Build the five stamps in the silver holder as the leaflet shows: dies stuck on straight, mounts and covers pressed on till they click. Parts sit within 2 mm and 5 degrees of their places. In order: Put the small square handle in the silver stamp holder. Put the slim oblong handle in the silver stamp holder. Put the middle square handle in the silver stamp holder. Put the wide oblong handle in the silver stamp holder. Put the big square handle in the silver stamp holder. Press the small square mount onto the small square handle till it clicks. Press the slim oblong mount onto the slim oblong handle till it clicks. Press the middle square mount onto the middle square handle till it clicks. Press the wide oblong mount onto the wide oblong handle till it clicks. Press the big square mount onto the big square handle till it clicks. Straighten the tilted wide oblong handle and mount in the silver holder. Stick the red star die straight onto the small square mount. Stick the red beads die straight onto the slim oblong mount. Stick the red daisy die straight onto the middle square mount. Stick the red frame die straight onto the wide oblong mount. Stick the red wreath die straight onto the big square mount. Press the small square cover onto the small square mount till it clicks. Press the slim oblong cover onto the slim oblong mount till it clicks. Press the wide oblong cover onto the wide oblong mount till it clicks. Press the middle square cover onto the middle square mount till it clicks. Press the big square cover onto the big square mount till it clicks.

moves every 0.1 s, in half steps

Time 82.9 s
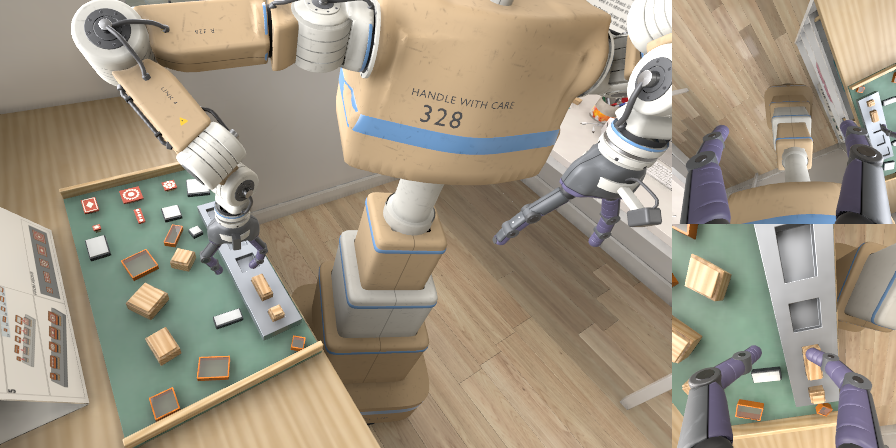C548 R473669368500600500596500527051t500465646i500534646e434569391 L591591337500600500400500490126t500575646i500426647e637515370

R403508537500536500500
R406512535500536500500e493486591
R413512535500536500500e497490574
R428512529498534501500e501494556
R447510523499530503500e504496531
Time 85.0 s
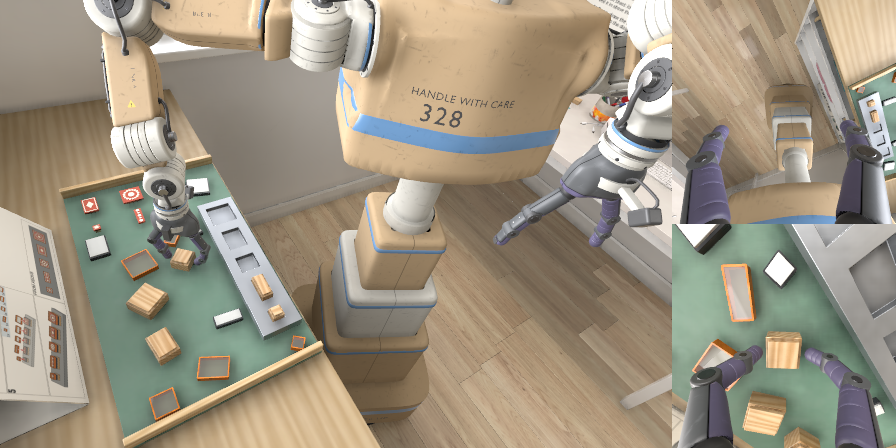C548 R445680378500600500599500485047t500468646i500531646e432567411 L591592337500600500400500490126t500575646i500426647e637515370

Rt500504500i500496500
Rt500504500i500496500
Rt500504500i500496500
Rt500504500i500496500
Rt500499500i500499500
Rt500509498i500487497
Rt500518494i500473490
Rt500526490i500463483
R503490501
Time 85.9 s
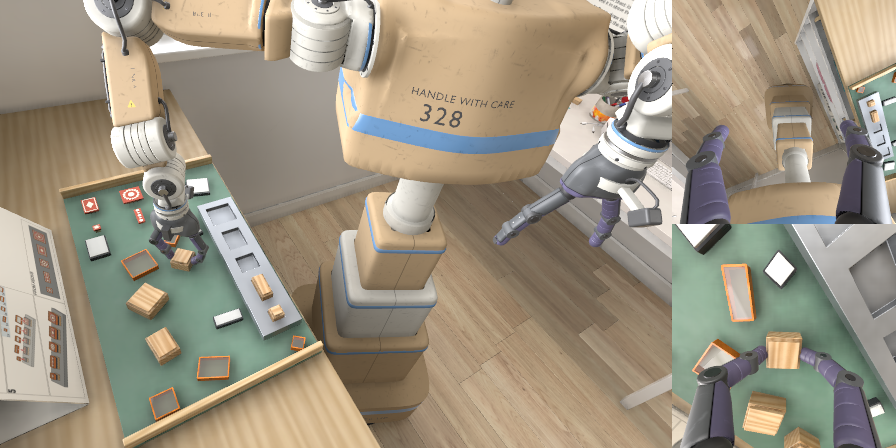C548 R445679378500600500599500485033t500474645i500524646e432567411 L591592337500600500400500490126t500575646i500426647e637515370

R503482503500498500500t500526490i500464483
R505472502500494500500
R512466502500490500500
R533464502498478501500
R555466502500466500500
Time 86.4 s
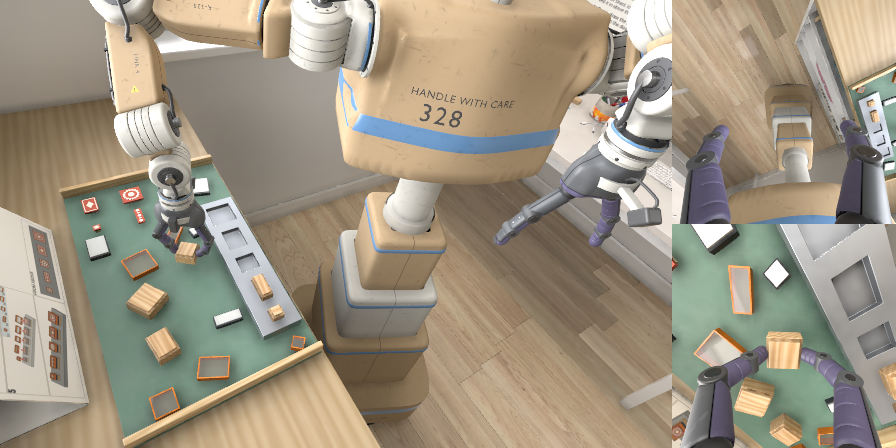C548 R450672378500600499600500497033t500475645i500525646e432565415 L591592337500600500400500490126t500575646i500426647e637515370

R572474503500462500500
R583482503500460500500
R590488503500460500500
R587494502502462499500
R579500503502462499500
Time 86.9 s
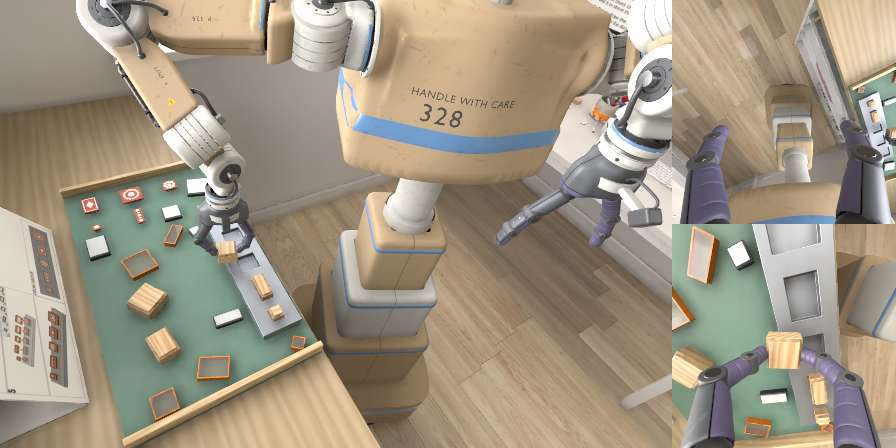C548 R471669378499600500595501533033t500475645i500525646e432567402 L591592337500600500400500490126t500575646i500426647e637515370

R570504502499462498500
R549508504499468498500
R529508503502476499500
R514508503502486499500
R505508502
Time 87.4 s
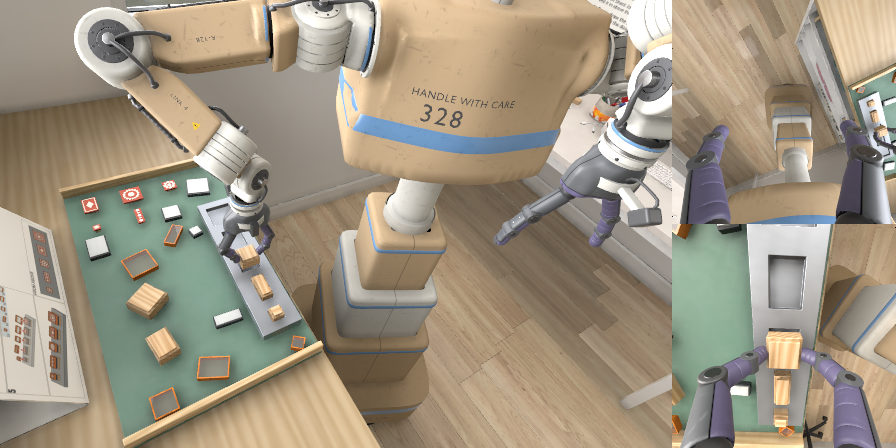C548 R480672378500600500585500552033t500475645i500525646e435572388 L591592337500600500400500490126t500575646i500426647e637515370

R501506502
hold
hold
hold
R503498501498500501500
hold
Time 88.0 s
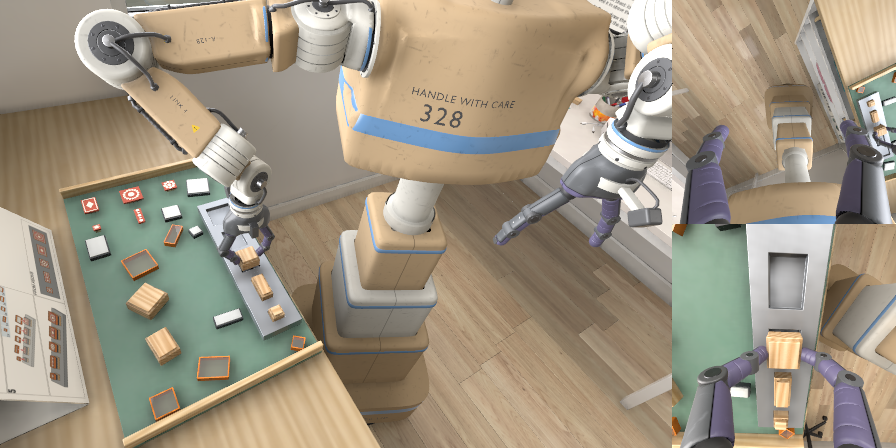C548 R480673378500600500585500552033t500475645i500525646e435572388 L591592337500600500400500490126t500575646i500426647e637515370

hold
R501496504
hold
hold
R501498504500502500500
R501502504
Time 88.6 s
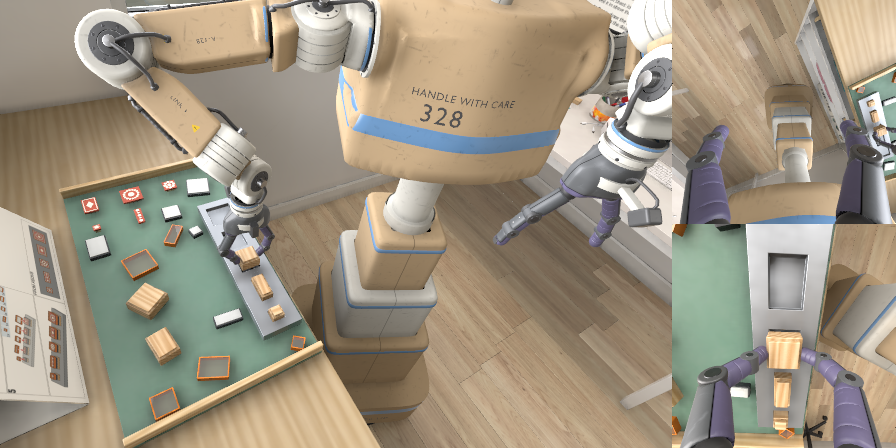C548 R480673379500600500585500552033t500475645i500525646e435572389 L591592337500600500400500490126t500575646i500426647e637515370

R501506504
R503508503
R503508501
R501510502
R501508504
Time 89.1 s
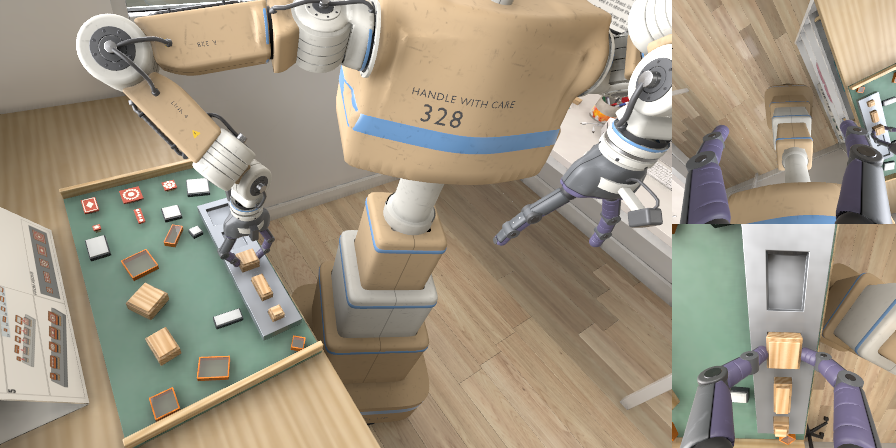C548 R480676379500600500586500552033t500475645i500525646e436573388 L592592337500600500400500490126t500575646i500426647e637515370

R501502504
hold
hold
Rt500513496i500480494
Rt500501500i500499500
Rt500498500i500502500
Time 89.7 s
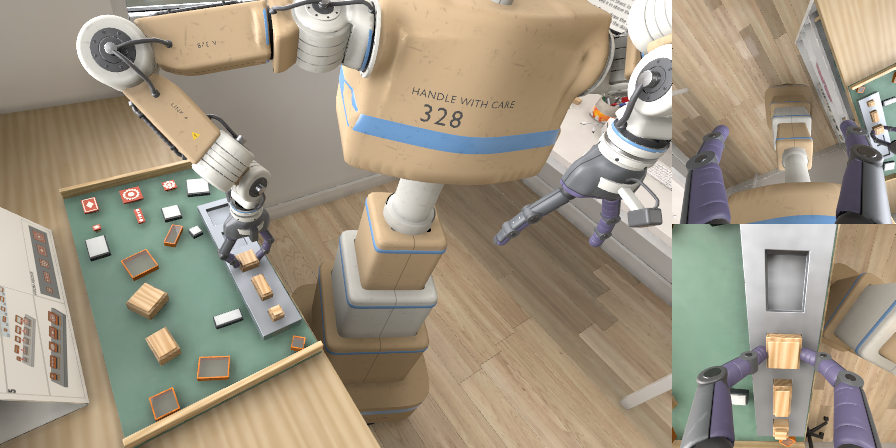C548 R480676379500600500586500552035t500473646i500525646e436574388 L591592337500600500400500490126t500575646i500426647e637515370

R503496501t500496500i500504500
R503490501t500495500i500506500
R503480501t500494500i500507500
R499472498t500497500i500504500
R494466491500498500500t500497500i500504500
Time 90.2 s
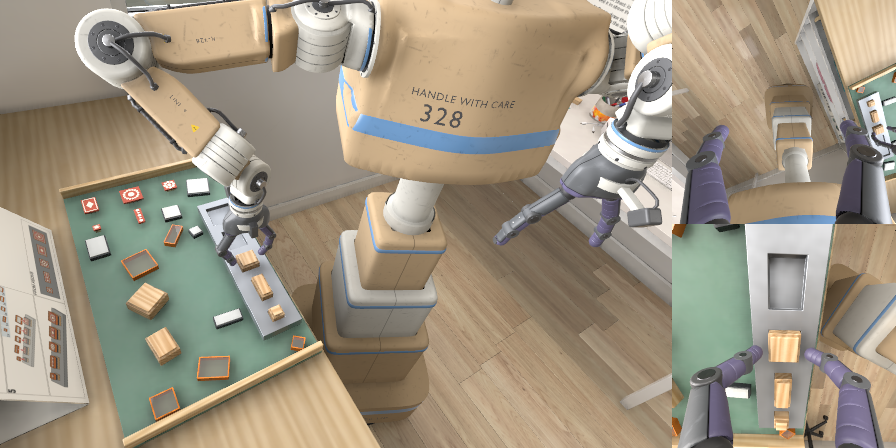C548 R479672378500600500586500552049t500467646i500532646e435572389 L591592337500600500400500490126t500575646i500426647e637515370

R482468471500496500500
R468474448501492502500
R455484430501492502500
R448492419500492500500
R446498414500492500500
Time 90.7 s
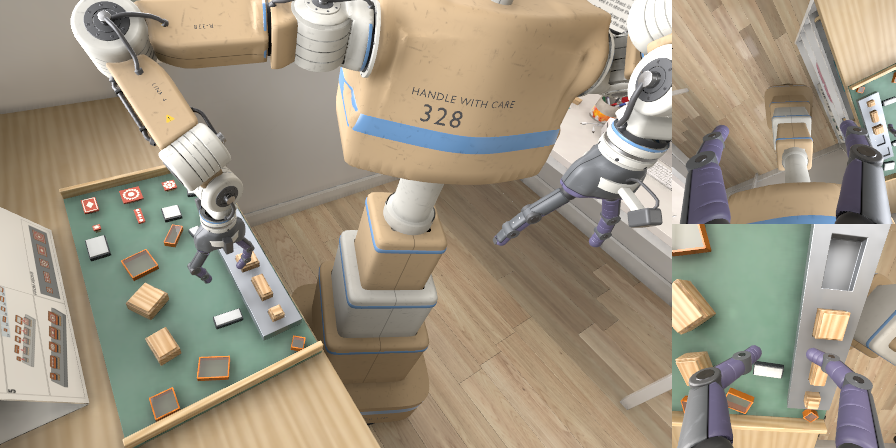C548 R469668362501600500582499557052t500465646i500534646e434569391 L591592337500600500400500490126t500575646i500426647e637515370

R445502410498492501500
R445508410499490503500
R446510414499492503500
R446510414498492501500
R448512419498492501500
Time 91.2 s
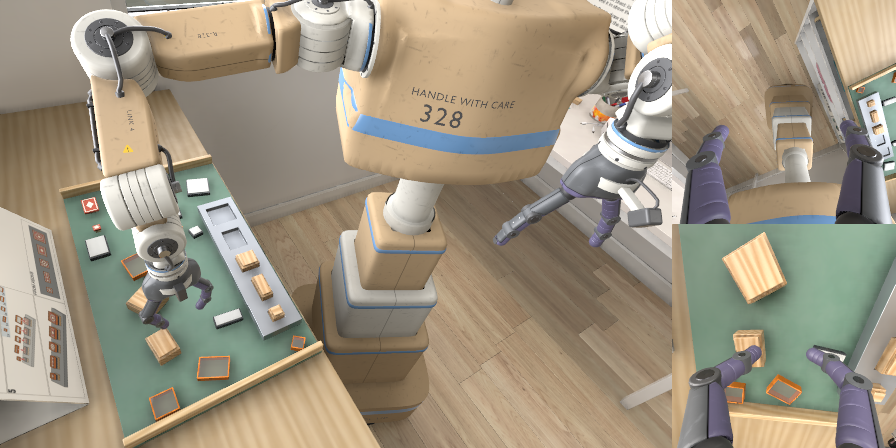C548 R454671338501600501577499563052t500465646i500534646e438570381 L591592337500600500400500490126t500575646i500426647e637515370

R460510436499492503500e526504447
R470508452499492503500
R483502473
R494500491
R501498502
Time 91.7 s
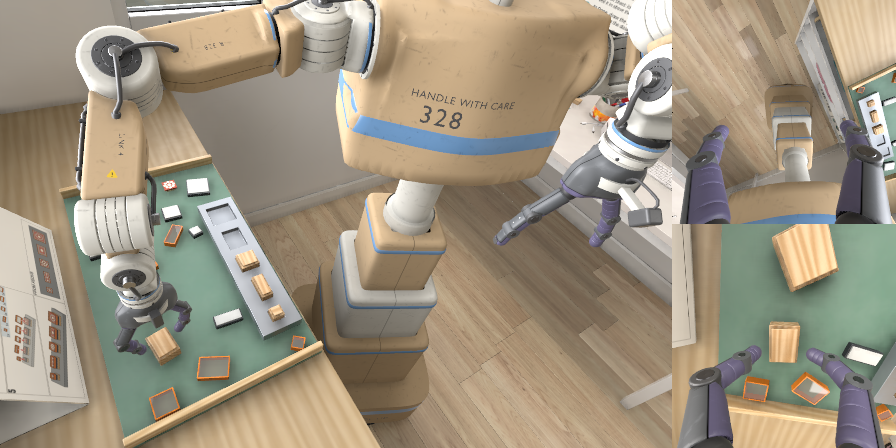C548 R448673329500600501574499567052t500465646i500534646e442571373 L591591337500600500400500490126t500575646i500426647e637515370

R501498504
hold
R503498501498498501500
hold
R501496504
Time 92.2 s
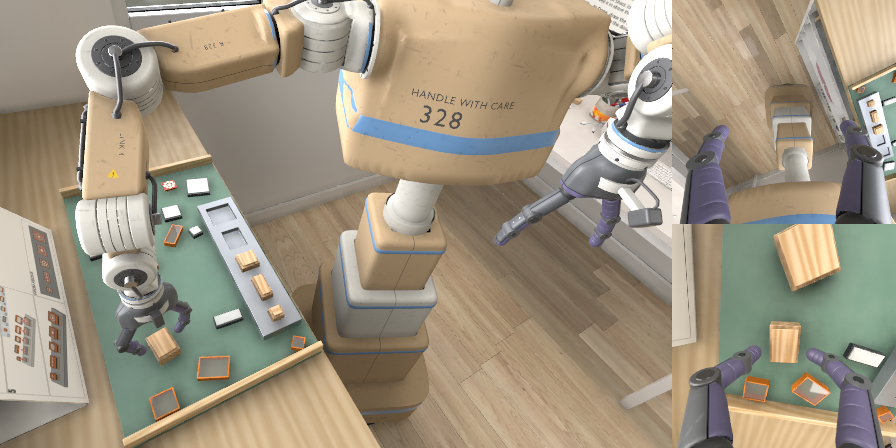C548 R448674329500600500574500567052t500465646i500534646e442571373 L591592337500600500400500490126t500575646i500426647e637515370

R501496504
R503506503
R504516500
R503522501
R503520501500502500500
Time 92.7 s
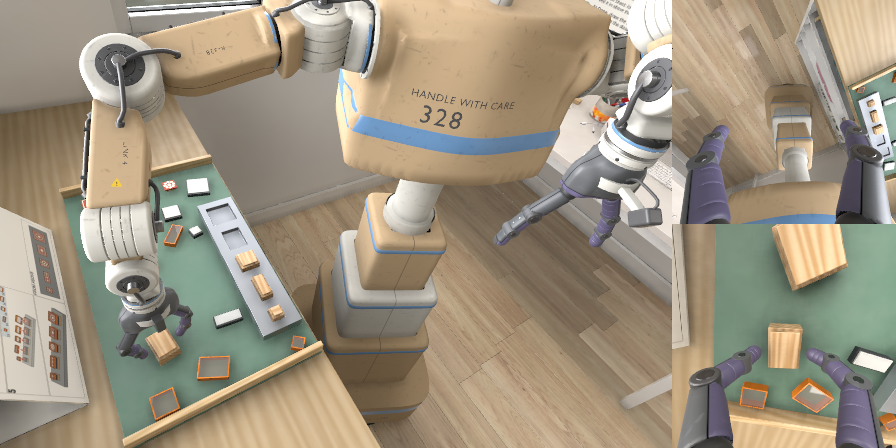C548 R448678329500600500574500567052t500465646i500534646e443573372 L591592337500600500400500490126t500575646i500426647e637515370

R503514503
R501506504
R501500504
hold
Rt500504500i500496500
hold
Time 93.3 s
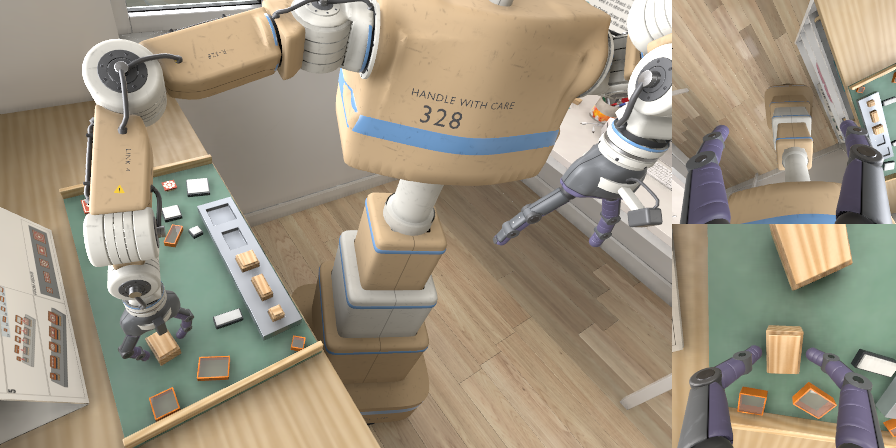C548 R449680329500600500574500567049t500467646i500533646e444574371 L591592337500600500400500490126t500575646i500426647e637515370

Rt500504500i500495500
Rt500504500i500496500
Rt500504500i500496500
Rt500504500i500496500
Rt500504500i500496500
Rt500499500i500496500
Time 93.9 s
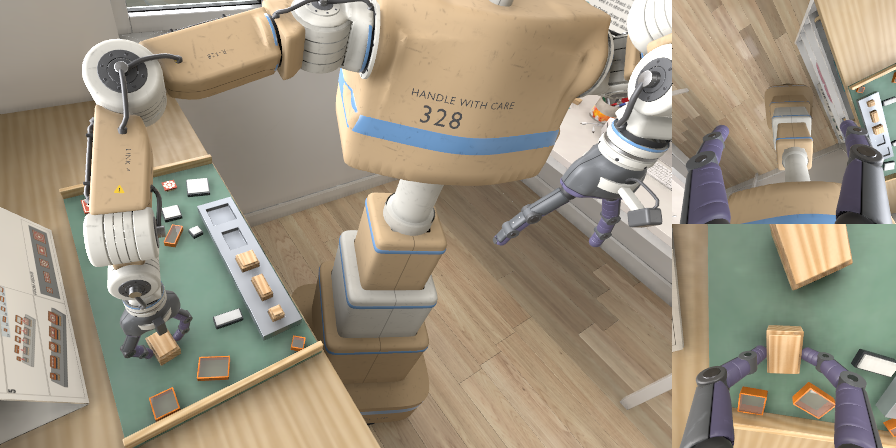C548 R449680329500600500574500567037t500473646i500527646e444574371 L591592337500600500400500490126t500575646i500426647e637515370

Rt500505499i500493498
Rt500515496i500479493
Rt500525491i500467486
Rt500526489i500465484
Rt500526489i500463483
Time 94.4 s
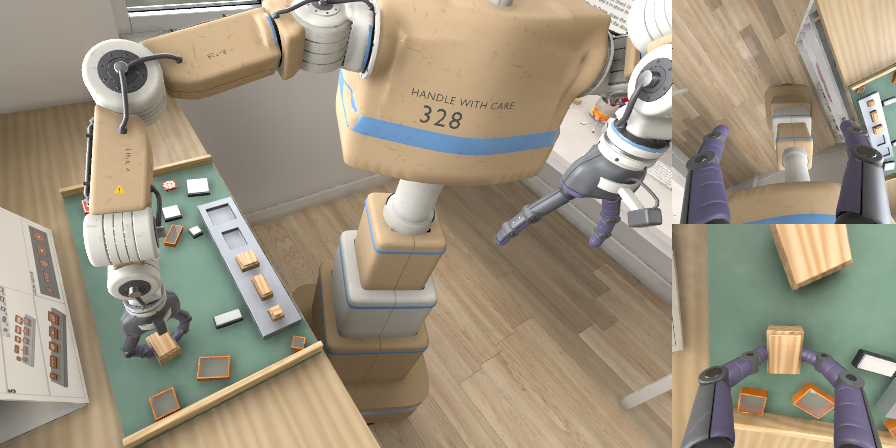C548 R448680329500600500574500567033t500475645i500525646e444574371 L591592337500600500400500490126t500575646i500426647e637515370

R503488501
R502478506t500525490
R506464515500502500500
R511456532500504500500
R519456559500506500500
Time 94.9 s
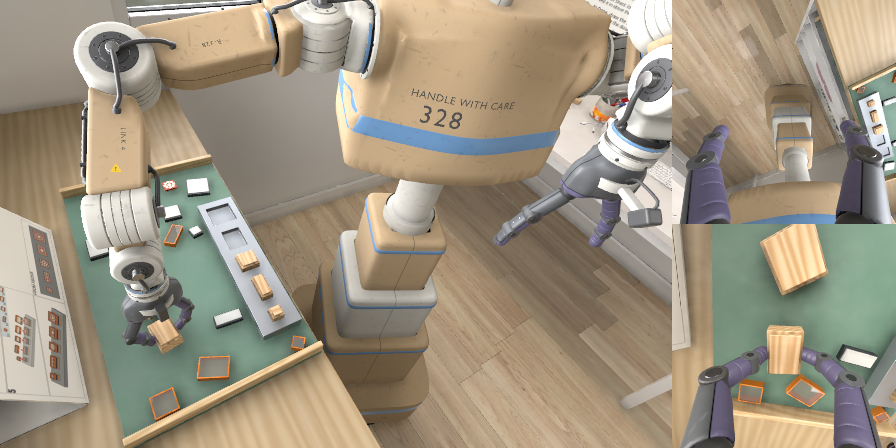C548 R450673333500600500576500565033t500475645i500525646e441571375 L591592337500600500400500490126t500575646i500426647e637515370

R528460581500506500500
R532466597502506499500
R534474601502506499500
R535484604502508499500
R535492604502508499500
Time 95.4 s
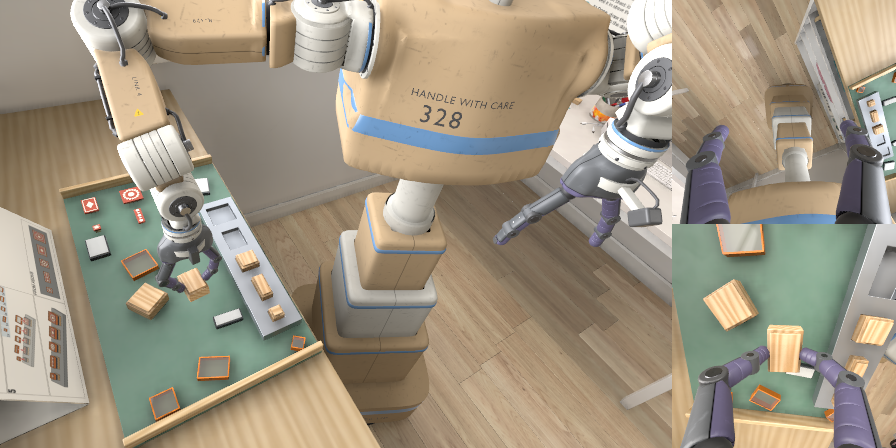C548 R458666358500600499580501560033t500475645i500525646e433568394 L591592337500600500400500490126t500575646i500426647e637515370

R537496604502508499500
R537500604502506499500
R534504603502506499500
R534508601501506497500e498492555
R533510594499508498500e499494552
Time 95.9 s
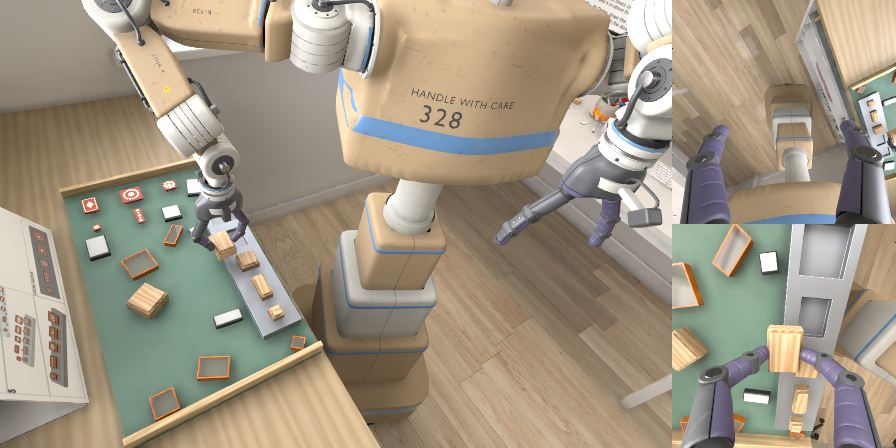C548 R467668384500600500583500555033t500475645i500525646e432566409 L591592337500600500400500490126t500575646i500426647e637515370

R527512579500508500500
R520514556
R513514533500504500500
R506512515e500498496
R500510506e500496489
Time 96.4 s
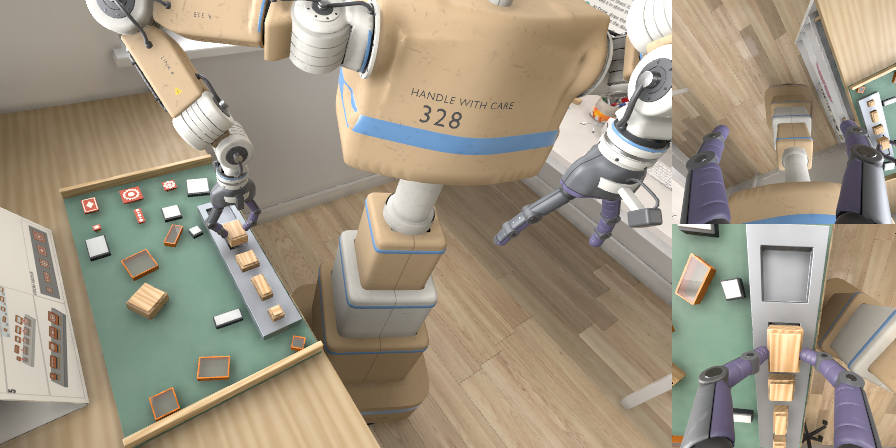C548 R470672394499600500585501552033t500475645i500525646e432565413 L591592337500600500400500490126t500575646i500426647e636515370

Re501496491
R503500503
hold
R503498501
hold
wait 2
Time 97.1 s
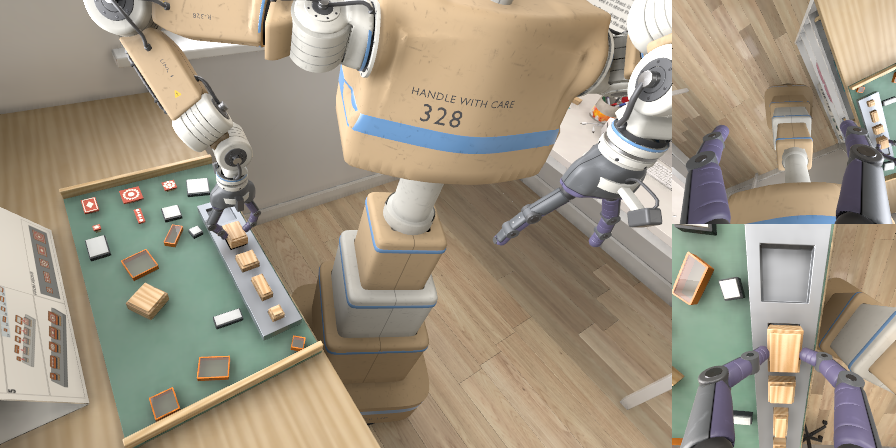C548 R470673394500600500585500552033t500475645i500525646e432565411 L591592337500600500400500490126t500575646i500426647e637515370

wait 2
R501498502
hold
R501502502
R501506502
R501510502e499502481
R503510501e499502481
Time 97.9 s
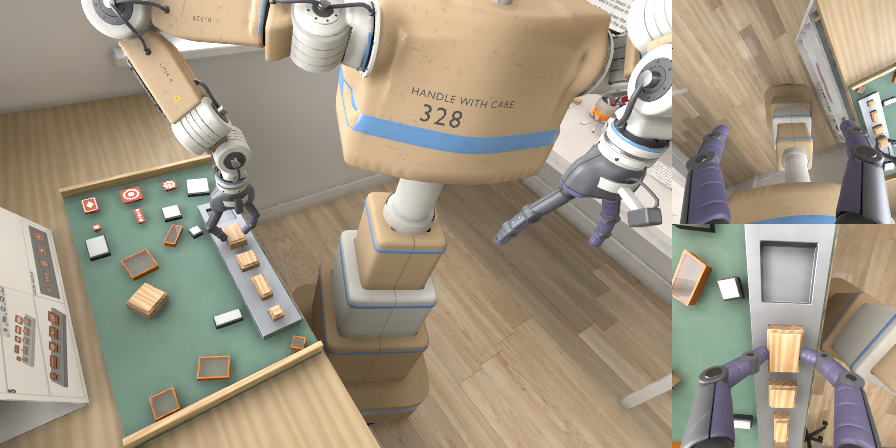C548 R470675394500600500585500552033t500475645i500525646e432565409 L591592337500600500400500490126t500575646i500426647e637515370

R503508501e499504487
R501504502e500502496
hold
R501500504
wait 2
Rt500513496i500480494
R501498504t500499500i500499500
Rt500498500i500502500
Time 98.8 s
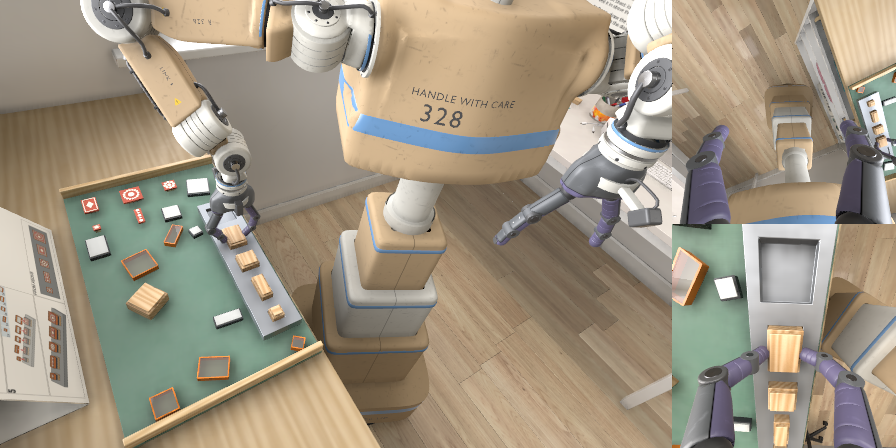C548 R470676394500600500585500552035t500474645i500526646e432566408 L591592337500600500400500490126t500575646i500426647e637515370

R501496502t500496500i500504500
R501490502t500495500i500505500
R503482501t500494500i500506500
R500472500500496500500t500496500i500503500
R495468493500492500500t500494501i500506501 L503498503
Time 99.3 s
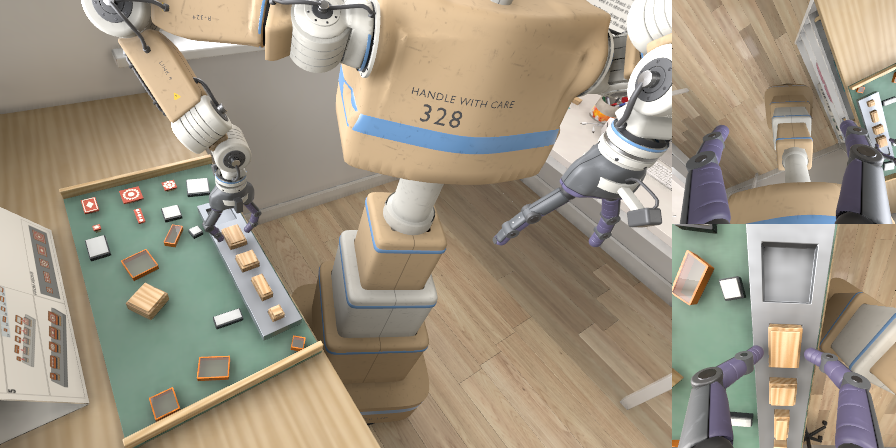C548 R470673394500600500585500553048t500467645i500532646e432564410 L591592337500600500400500490126t500575646i500426647e637515370

R479470474500484500500t500491501i500509501
R463476455500478500500
R450484438500474500500t500494500i500506500
R444492430500474500500
R437498424500472500500
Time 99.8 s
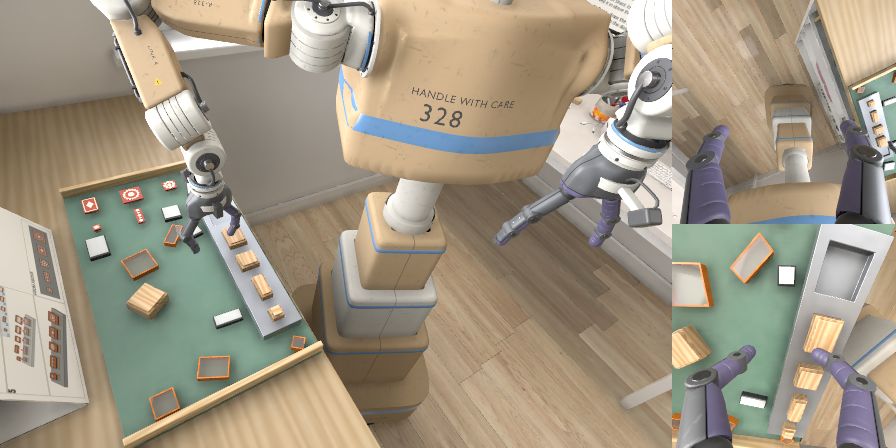C548 R459668381501600500573500568066t500458646i500541647e432562412 L591592337500600500400500490126t500575646i500426647e637515370

R437504424501472502500
R438508426499472503500
R441510427499474503500
R441510427498474501500
R442512431498472501500
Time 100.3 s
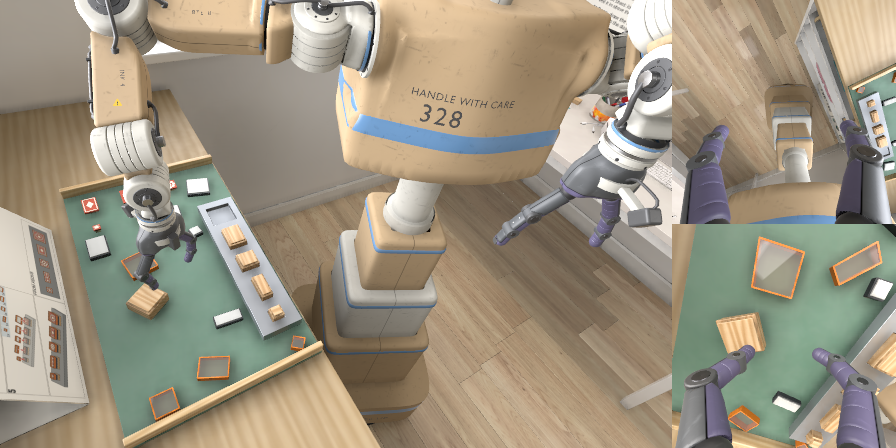C548 R443671361501600501554499584067t500458646i500541647e432566401 L591592337500600500400500490126t500575646i500426647e637515370

R454510443499474503500
R466508458499476503500
R482502477499484503500
R493500492499492503500
hold
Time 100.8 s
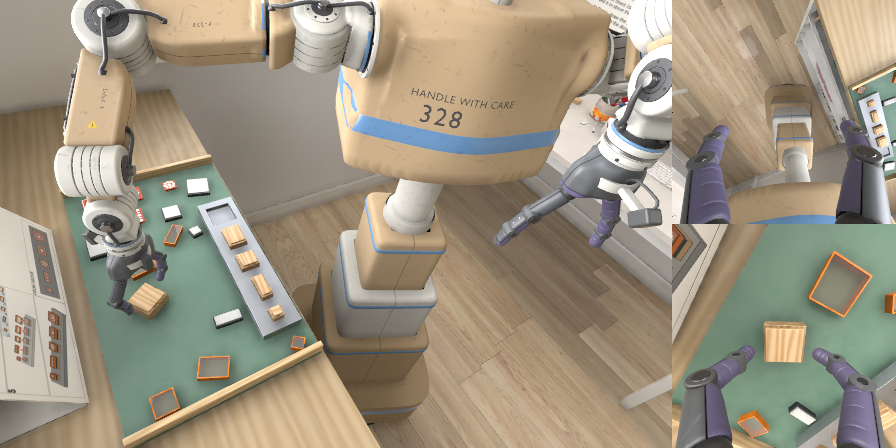C548 R435674351500600500539500592067t500458646i500541647e433569394 L591592337500600500400500490126t500575646i500426647e637515370

hold
hold
R501506504
R501518504
R503522503
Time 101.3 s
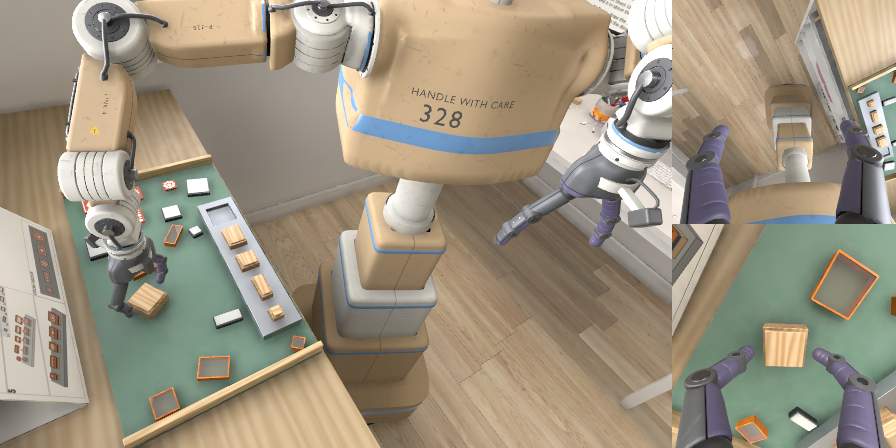C548 R434677351500600500539500592067t500458646i500541647e434570393 L591592337500600500400500490126t500575646i500426647e637515370

R503520501
R503514501
R501506504
hold
hold
hold
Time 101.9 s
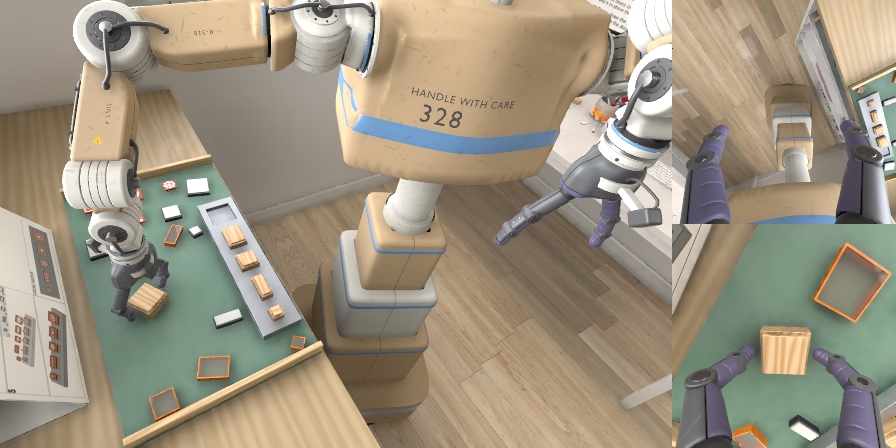C548 R435679351500600500539500592067t500458646i500541647e434571391 L591592337500600500400500490126t500575646i500426647e637515370

Rt500505500i500495500
hold
Rt500505500i500495500
Rt500505500i500495500
Rt500505500i500495500
Rt500505500i500495500
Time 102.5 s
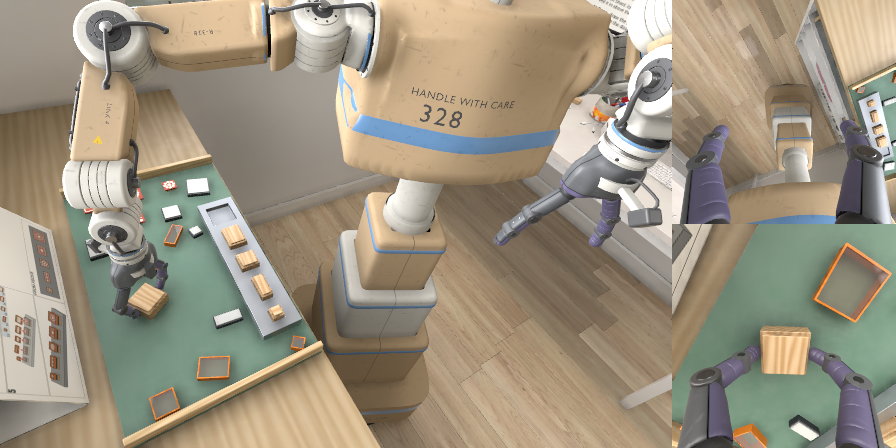C548 R435679351500600500539500592054t500465646i500535647e434571391 L591592337500600500400500490126t500575646i500426647e637515370

Rt500505500i500499500
Rt500510498i500486497
Rt500519494i500471491
Rt500527490i500459484
R503494501t500526491
R503488501t500526491i500459484
R504478509500504500500
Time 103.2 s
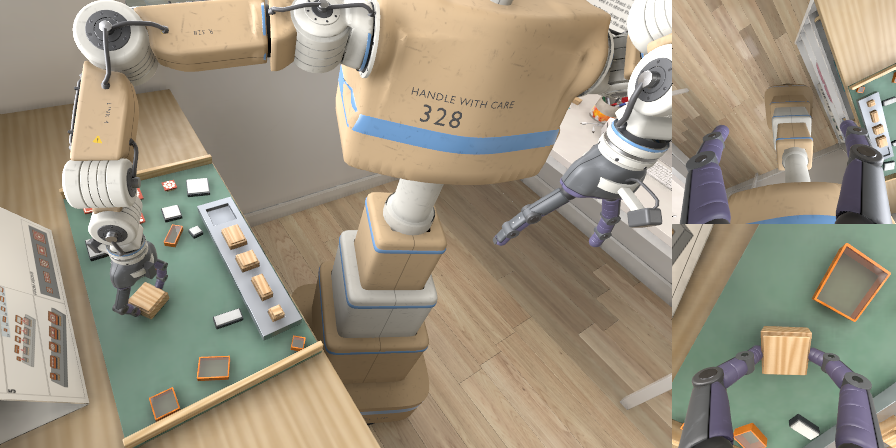C548 R435679351500600500539500592048t500469646i500534646e434571391 L591592337500600500400500490126t500575646i500426647e637515370

R508468520499510498500
R517464543500516500500
R529466568500522500500
R537470588500524500500
R539474597499524498500e492474577
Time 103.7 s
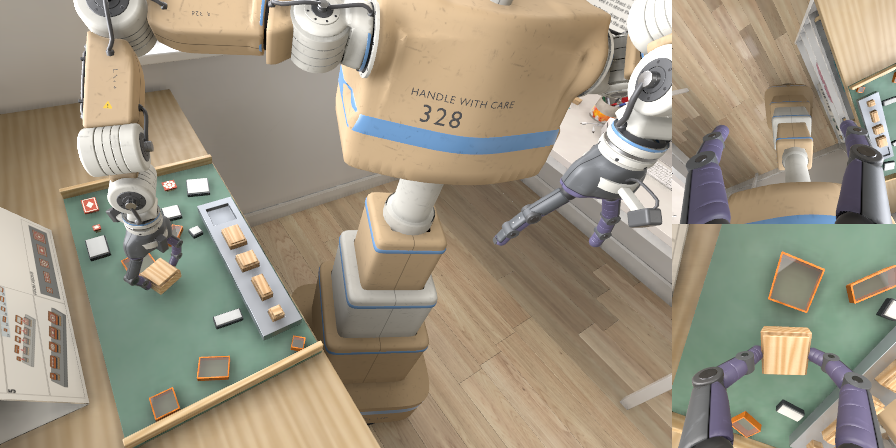C548 R440671364499600500552500585048t500469646i500534646e432565404 L591592337500600500400500490126t500575646i500426647e637515370

R541478598499524498500
R541482598502524499500
R539486598502524499500
R539492598501524497500
R542496600499524498500e515476565
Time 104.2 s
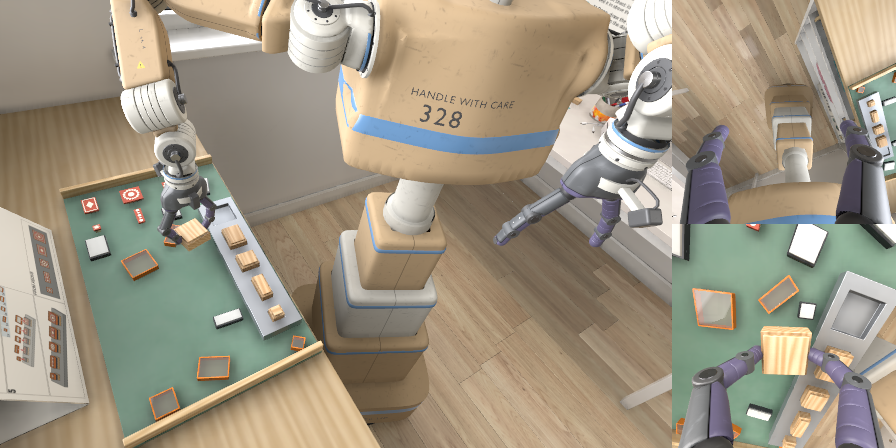C548 R450668389500600500569500572048t500469646i500534646e433557423 L592592337500600500400500490126t500575646i500426647e637515370

R542500600500526500500e518484566
R538506590500526500500
R534512579501524497500
R526516559501520497500
R513516533500514500500
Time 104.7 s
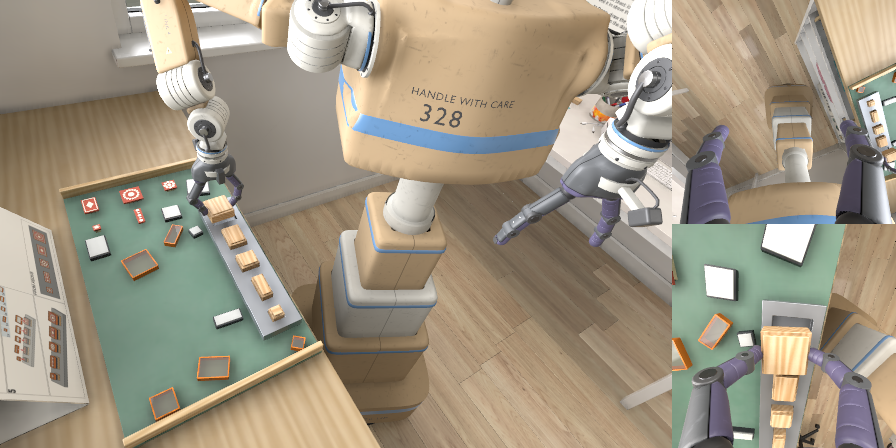C548 R459671410500600500583500555048t500469646i500534646e437555436 L592592337500600500400500490126t500575646i500426647e637515370

R507514517500508500500
R503506507
hold
R501498502
hold
hold
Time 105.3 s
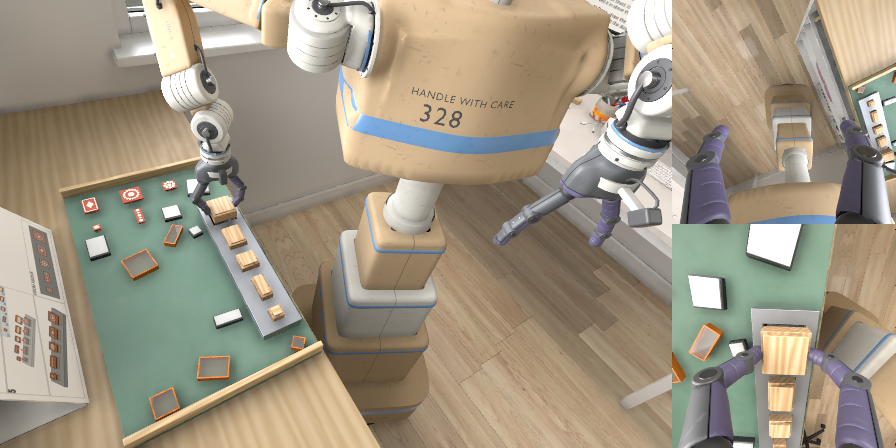C548 R459673412500600500585500552048t500469646i500534646e437556437 L591592337500600500400500490126t500575646i500426647e637515370

hold
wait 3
R501500502
R501502502
R501506502
R501508502
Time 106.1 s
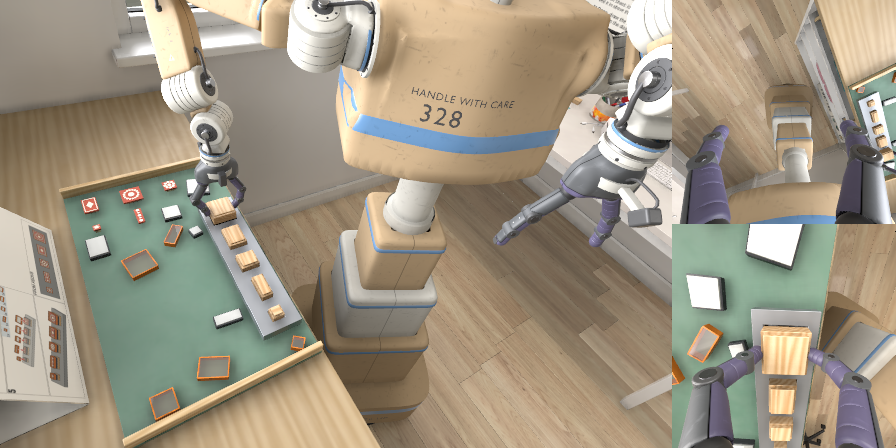C548 R459674412500600500585500552048t500469646i500534646e437557436 L591592337500600500400500490126t500575646i500426647e637515370

R501510502
R503510501
R503506501
R501502502
hold
hold
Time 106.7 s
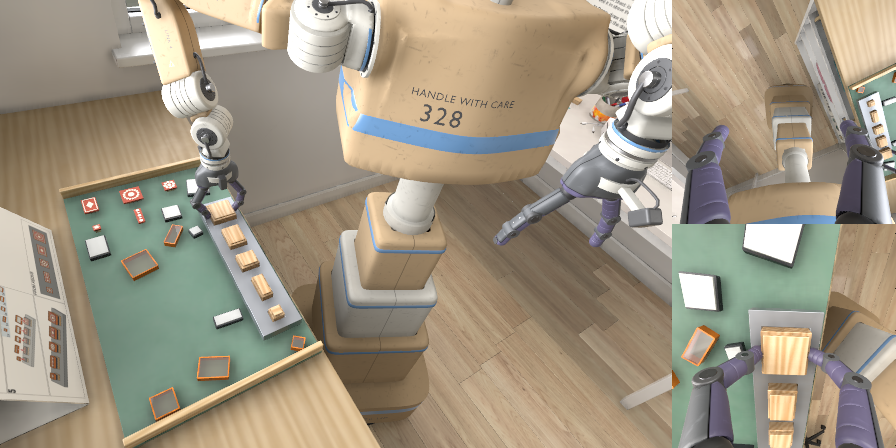C548 R459676412500600500585499552048t500469646i500534646e436559435 L592592337500600500400500490126t500575646i500426647e637515370

hold
Rt500513497i500479495
R501498502t500499500i500499500
Rt500498500i500502500
R503496503t500496500i500504500
R503492503t500493500i500506500
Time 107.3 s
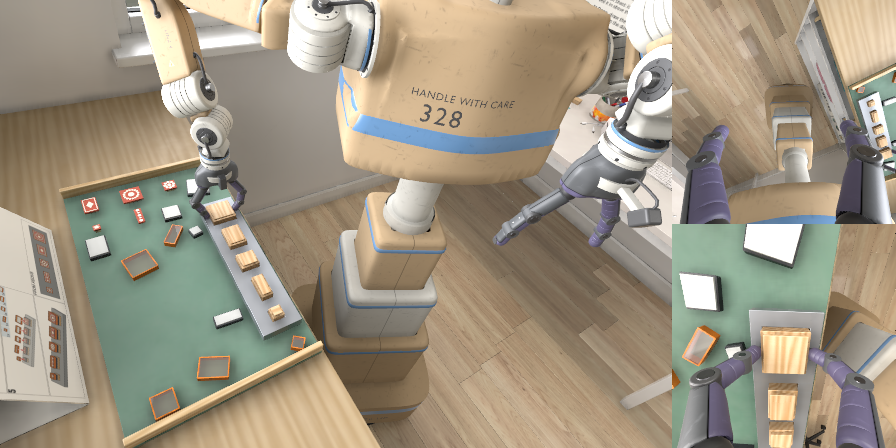C548 R459676412500600500585499552055t500465646i500537646e436559435 L591592337500600500400500490126t500575646i500426647e636515370

R503488503t500492500i500506500
R501480502t500495500i500503500
R501474502
R503472501
R501474502
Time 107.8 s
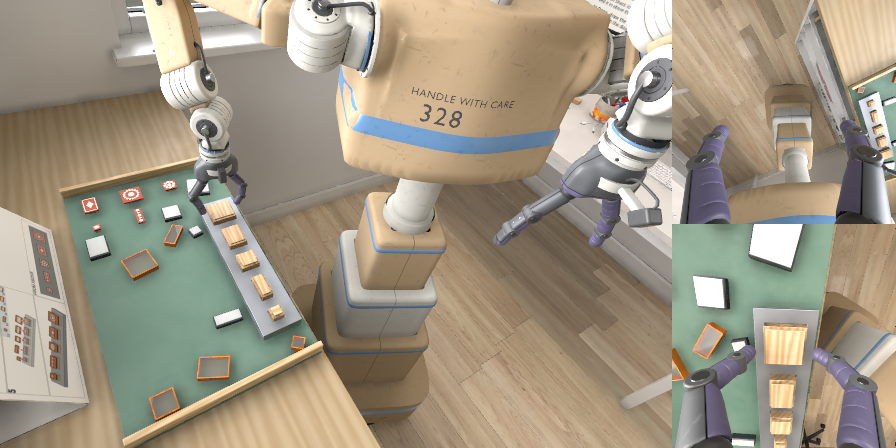C548 R459671412500600500585500552065t500459646i500541646e437555437 L592592337500600500400500490126t500575646i500426647e637515370

R501482502
R501490504
hold
R503496501
hold
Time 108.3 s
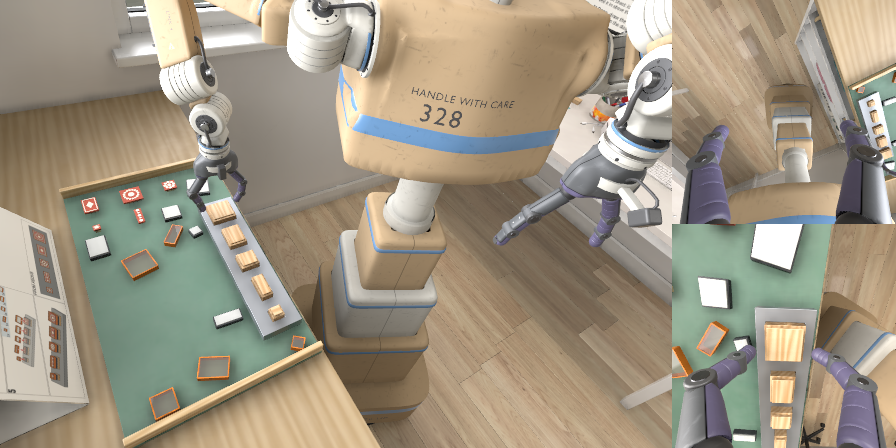C548 R459669412500600500585500552065t500459646i500541646e438553437 L591592337500600500400500490126t500575646i500426647e636515370

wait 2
Rt500495502i500504502
Rt500485503i500515503
Rt500474502i500526502
Rt500476500i500528499
Rt500481497i500520497
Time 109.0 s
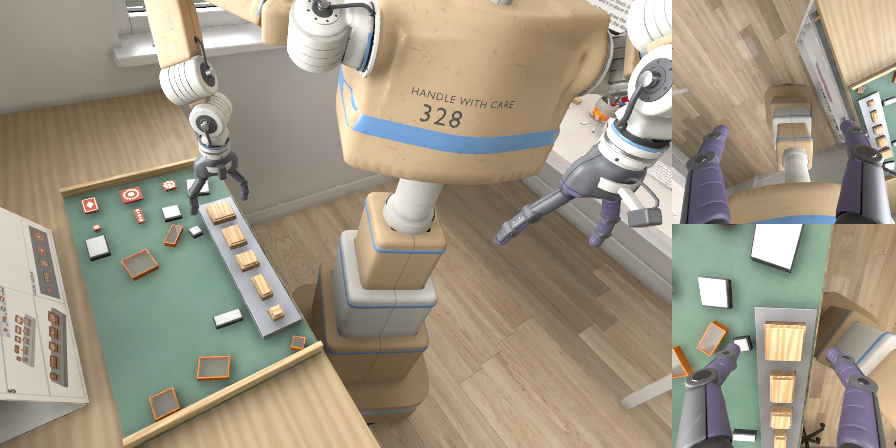C548 R459669412500600500585500552112t500435649i500564649e438553437 L591592337500600500400500490126t500575646i500426647e637515370

Rt500489497
Rt500494498
Rt500499500
R501498502498502501500t500506501i500494500
R501498502498506501500t500514500i500488500e503504507
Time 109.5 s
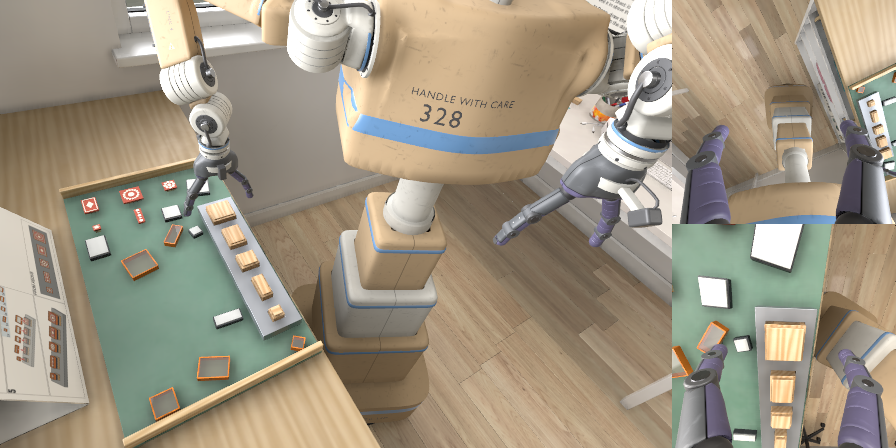C548 R459669412500600500586500552126t500426646i500572647e438553438 L591592337500600500400500490126t500575646i500426647e637515370

R501498502500508500500i500488500e501506504
R500496500500514500500t500509499i500489499
R497496497500518500500t500506500i500489500
R496496495500522500500t500505500i500488500
R496498495500522500500t500505500i500487500
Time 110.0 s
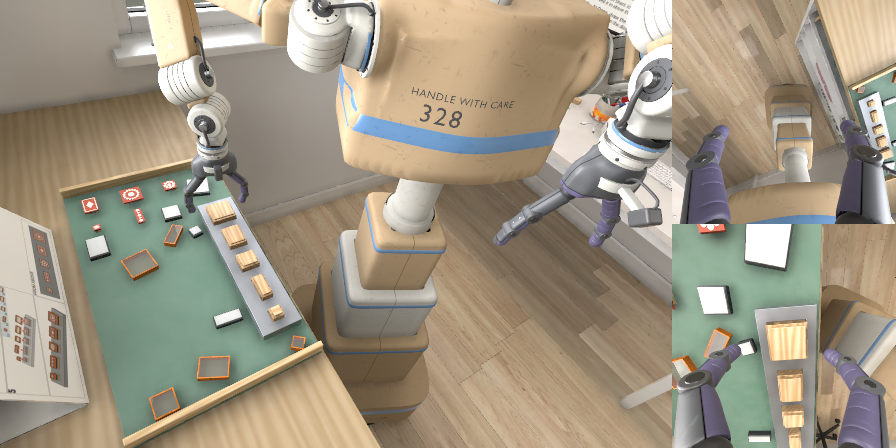C548 R458669411500600500592500540095t500442646i500554647e438553438 L591592337500600500400500490126t500575646i500426647e636515370

R494498496500522500500t500506500i500488497
R494498496500520500500t500508500i500488492
R494496496500522500500t500508500i500487485
R496496495500522500500t500509499i500488487
R495498493500522500500t500508495i500490491
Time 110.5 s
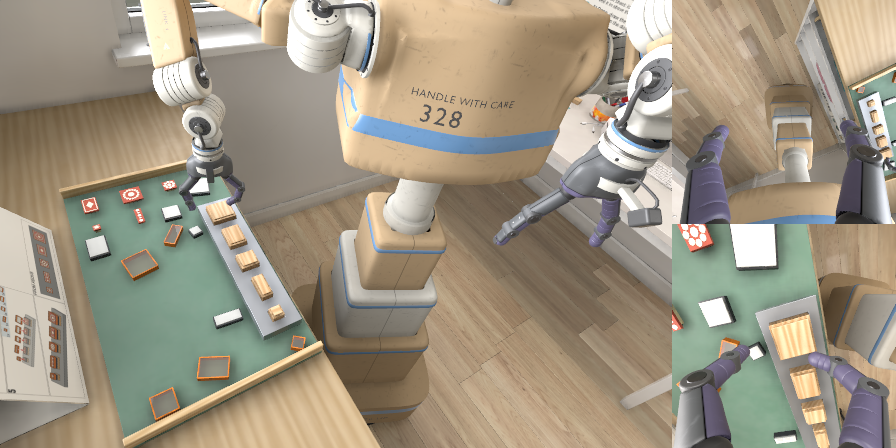C548 R456669409500600500598500521063t500453646i500533634e438553436 L591592337500600500400500490126t500575646i500426647e637515370

R495498493500520500500t500509492i500497497
R494498496500522500500t500509489i500496499
R494498496500522500500t500512488i500497500
R494498496500520500500t500510492e499506498
R496498495500522500500t500508495
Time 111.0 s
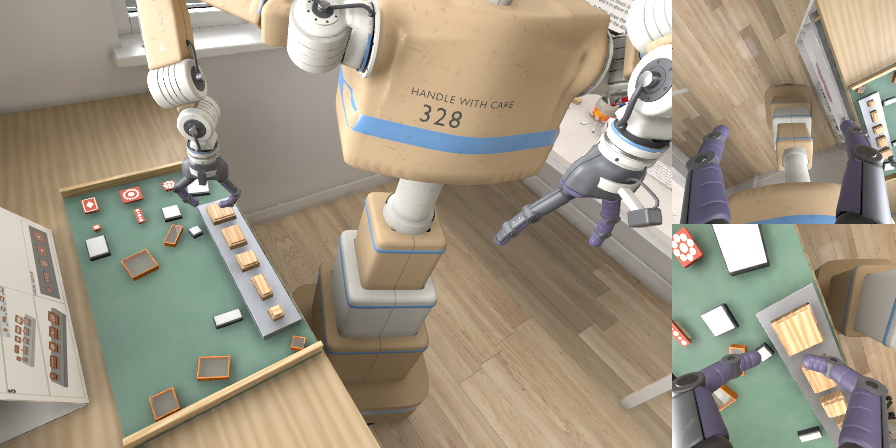C548 R454669407501600500600499502041t500469632i500527631e437553435 L591592337500600500400500490126t500575646i500426647e637515370

R496500495498522501500t500499503i500496499
R495500493499520503500t500501502i500488495
R493500494501520502500t500502499i500499500
R494500496500522500500i500503501
R496502495500522500500
